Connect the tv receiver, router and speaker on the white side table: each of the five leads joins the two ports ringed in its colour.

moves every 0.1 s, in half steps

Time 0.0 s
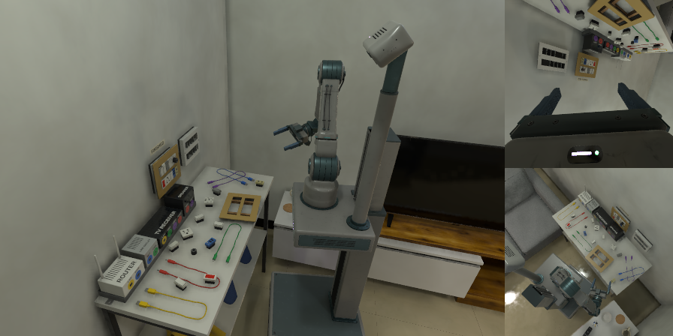C530 R533662595409526468538526411110e579571568

hold
hold
R496502498503498500500
R490504498506496500500
R482506498510494502500
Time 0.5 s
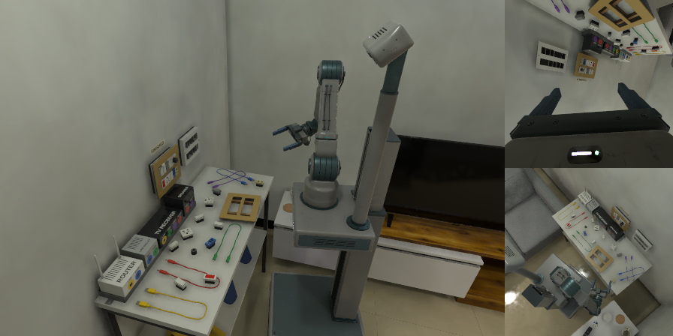C530 R532662595409527467540528413110e578571568

R475506496514492503500
R468510492517490503500e477502505
R462512489520486504500e470502506
R454514486524484505500e467504506
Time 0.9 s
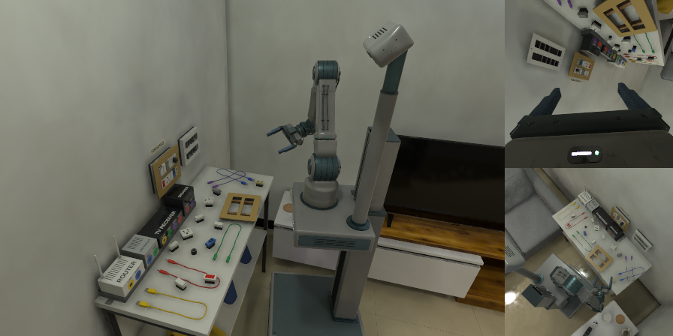C530 R525664593412529463546541421110e574572569

R448516485528482507500e467504506
R443518480529480508500e463504504
R437520474534478510500e459504503
R435522468536474510500e455504501
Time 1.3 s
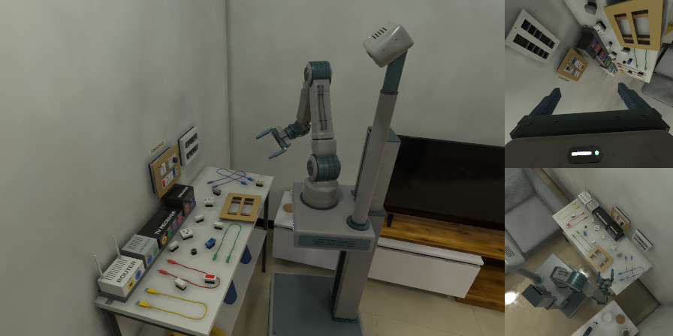C530 R512668588416532457554560441110e566573570

R432524462538472511500e451504497
R429526456541470514500e448506494
R427528448542468516500e445506491
R426528441543466517500e441506487
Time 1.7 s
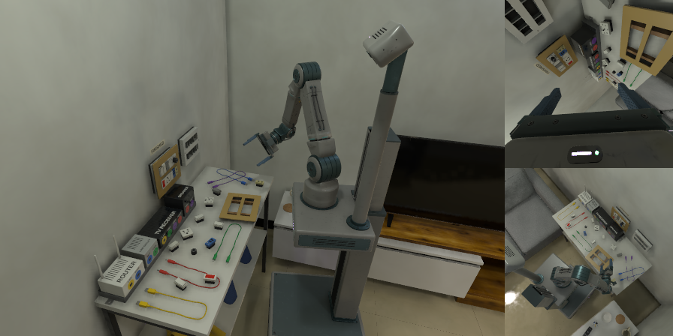C530 R497674578424538448556579476110e555574569

R427530434545462519500e440506482
R429532427543460520500e440508477
R432534421543460523500e437508471
R437534414544458524500e439508464
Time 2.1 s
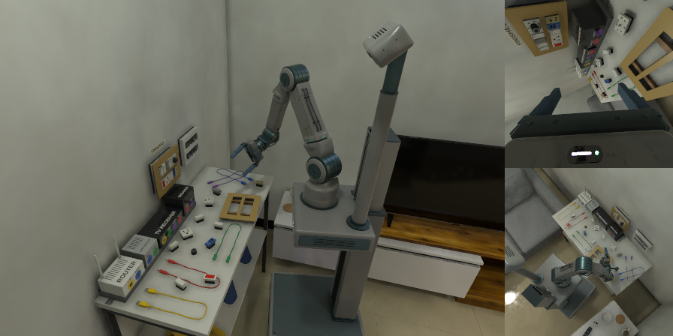C530 R482681562434545440543588518110e542576565

R444534407544454524500e442506458
R450534402543452526500e444506454
R454534398541452527500e445506450
R461536397540452528500e448506444
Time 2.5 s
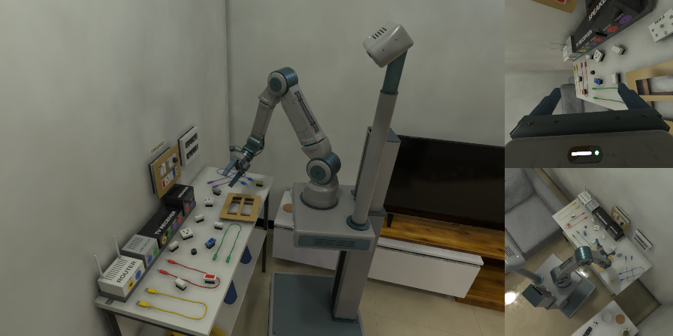C530 R471689541447553434512582556110e530577555

R470536394539452530500e453508440
R478534394539450530500e458506438
R486532393536450530500e464506435
R493532395533450530500e468508434
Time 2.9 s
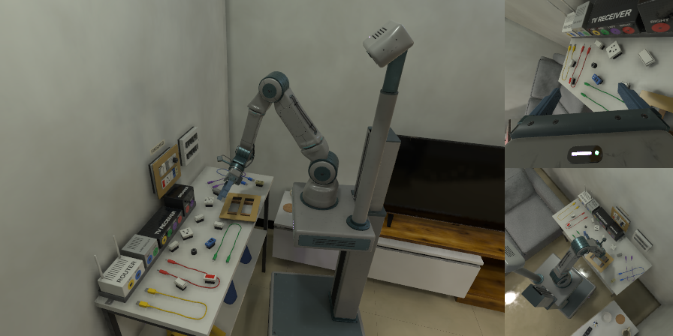C530 R467696518459561432472562573110e520579542

R499532400530450529500e473508432
R506530404529450528500e478506433
R510530408527452526500e483506434
R513528414525454526500e488506437
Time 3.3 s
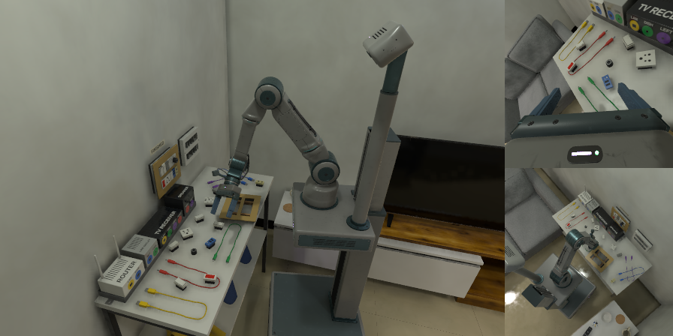C530 R468703498471568433435538566110e515580527

R518524420522456523500e494506440
R522522427520460522500e496504443
R522522433518462522500e498504448
R522520441515464519500e499506452
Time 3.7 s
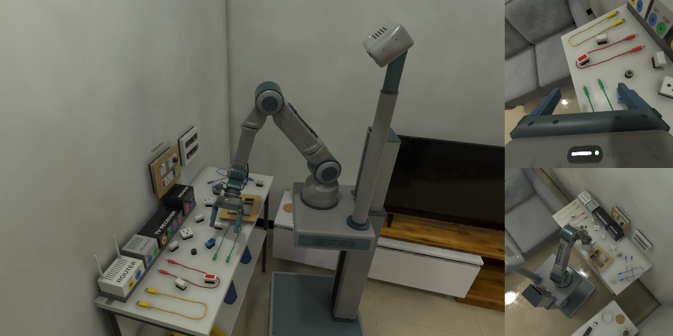C530 R473708483479573435413517547110e514582515

R520518448514468517500e503506456
R520514457511472515500e506504462
R520512463509476513500e505504468
R515510469508480512500e504502475
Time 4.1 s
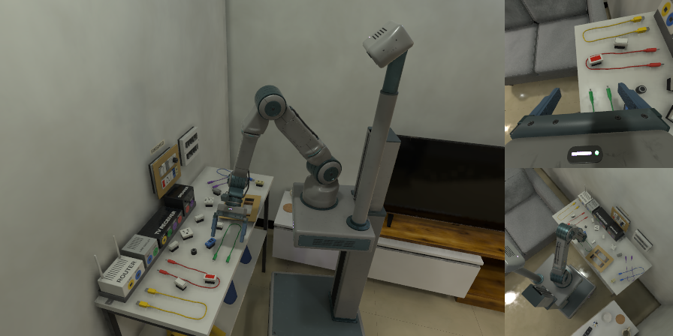C530 R477711474484577438404504529110e515583507

R514508476507486507500e504502480
R509504483504490504500e503502486
R506502492503494503500
hold
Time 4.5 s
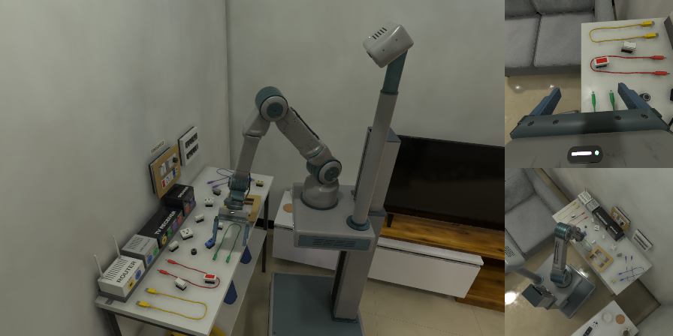C530 R479712471486578439403500523110e516583504

hold
hold
R500532500500498500460
R499560501497498500460
R497568500499500499460
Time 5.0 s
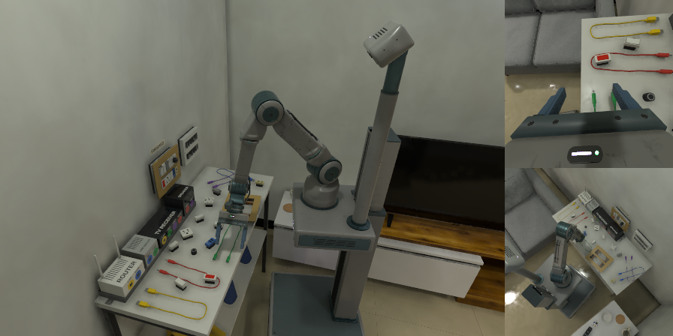C530 R479718471486578438402500522074e510588502

R497552500500500500460
R501532499500500500467
R501516501
R501506501
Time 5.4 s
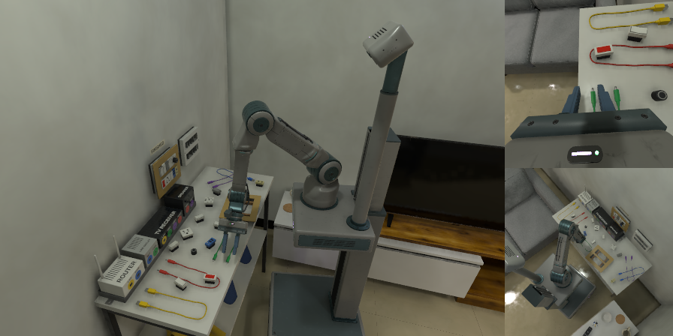C530 R478726471487577438402501522033e504594500

R500502500
hold
R500500500
hold
hold
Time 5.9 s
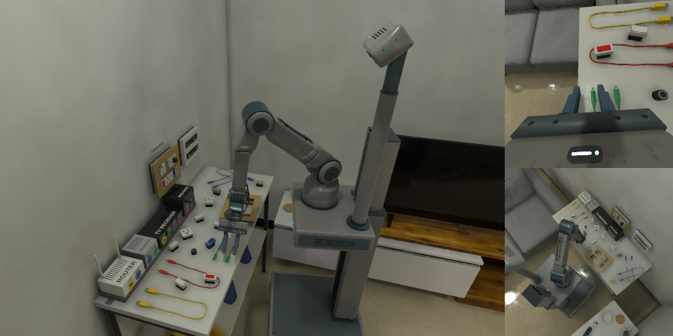C530 R478726471487578438402501522033e504595500

R497520508
R494542514501500501492e471540486
R491548514e473550465
R495542510e483548450
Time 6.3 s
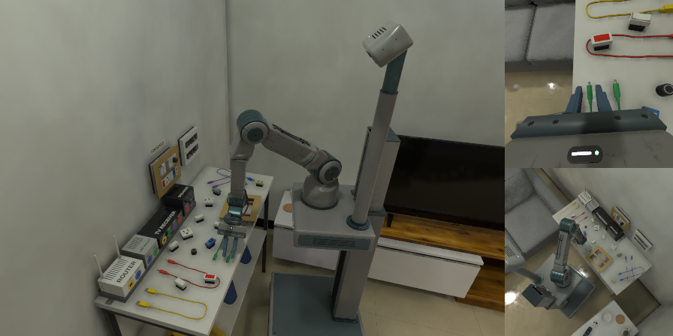C530 R477734473486578439402500522025e500601497

R500524506e493532466
R500508503e499512487
R499500501500500500500
R500500500500500500495
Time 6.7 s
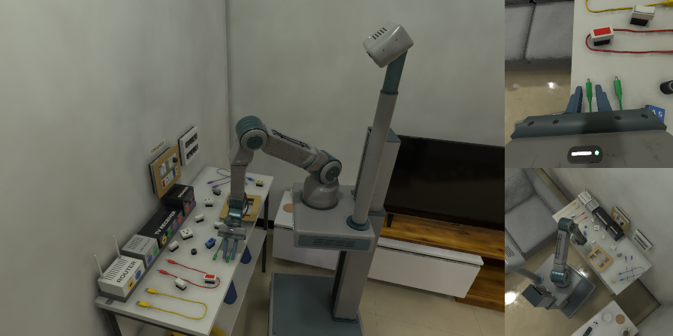C530 R477736474487578439402500521025e499605492

hold
hold
hold
R500500500500500500481
hold
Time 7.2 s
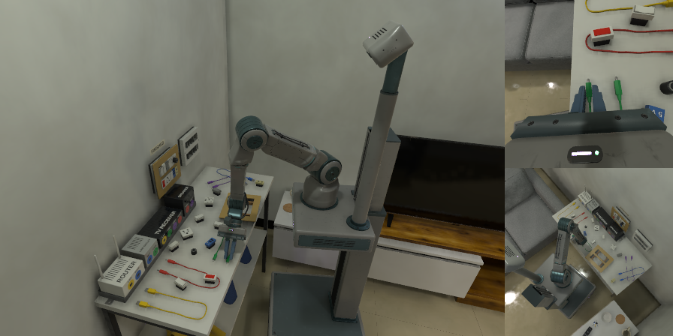C530 R477736474486578439402500522012e499605493

hold
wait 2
R500490500
R500476500
R501458501
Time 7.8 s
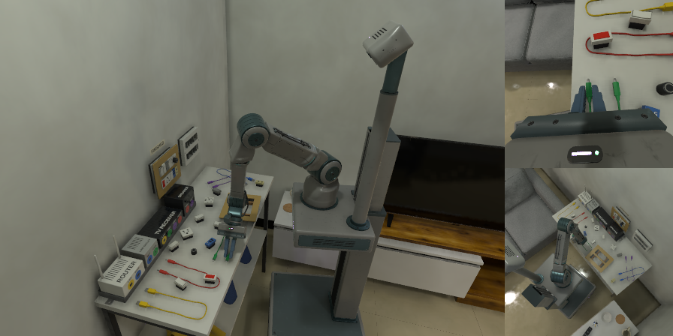C530 R477733474486578439402500522012e500603493

R501452501
R500468500
R501488499
hold
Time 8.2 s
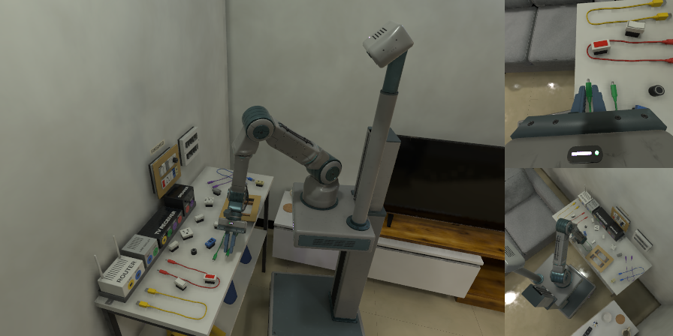C530 R477727474486578439402500522012e504597494

R500500500
hold
R499494501
R494464500500506500500
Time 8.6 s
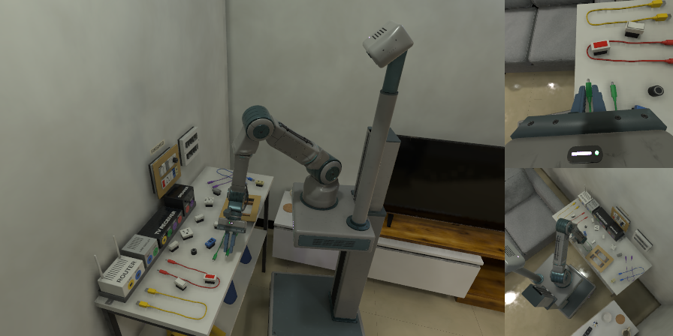C530 R477726474486578439402500522012e505597495

R492432500500512500500
R490406501500514500500
R489392502500516500500
R489386502499518499500
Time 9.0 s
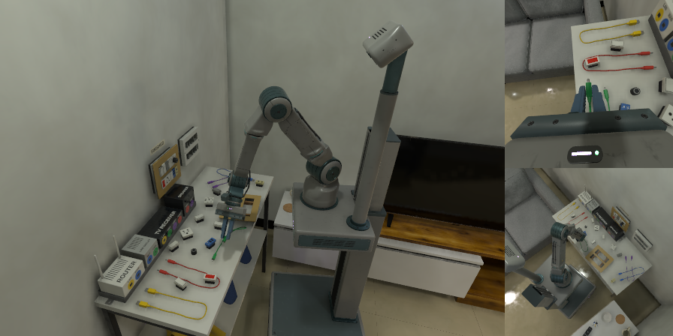C530 R475706474479578441406500533012e519582500

R487386501499518499500
R486386499500518500500
R486386499500518500500
R487386501500518500500
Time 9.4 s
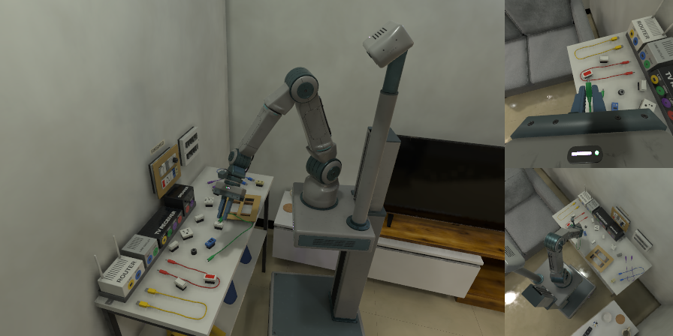C530 R472681474471578444411500546012e540568509

R486388502500518500500
R487388501500518500500
R487386501499518499500
R487386501500518497500
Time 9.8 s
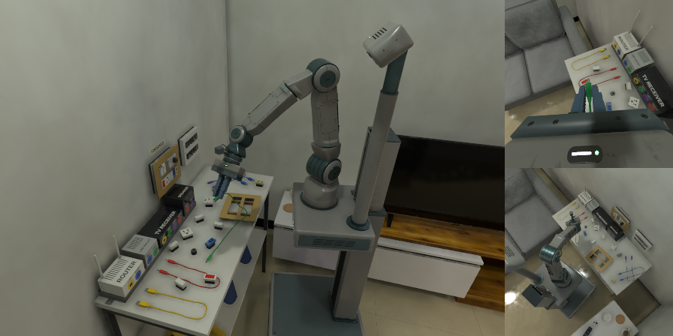C530 R469657474464577448418500557012e559562518

R486388502501520499500
R487388501500520500500
R489388502499518499500
R487388504499518499500
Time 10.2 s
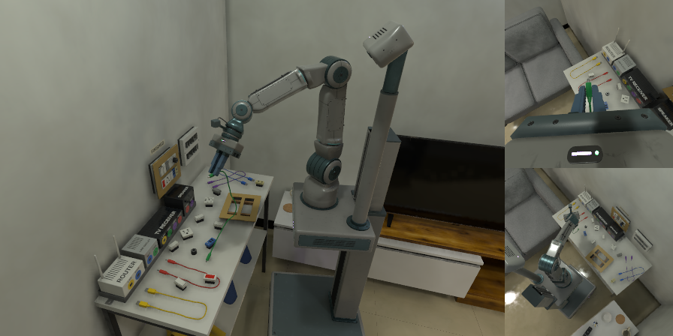C530 R466633475458578453426500568012e570561525

R486392508500522500500
R488402522500528500500
R491420541500534500500
R494452558500538500500
